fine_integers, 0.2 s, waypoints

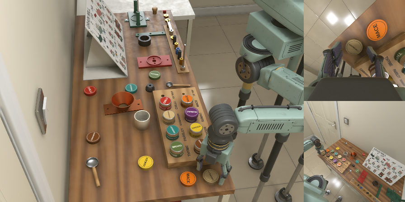R 565 287 886, 0 0 -100, 58 -82 0, 70. Base. Camera 999 794 1817, -29 -66 -70, -92 39 1
56523,28715,88584,-29940,-9504,-18,7033,0,0,0

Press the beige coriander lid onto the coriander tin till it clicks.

56533,28728,87099,-29983,-9364,-37,4034,26,26,-6
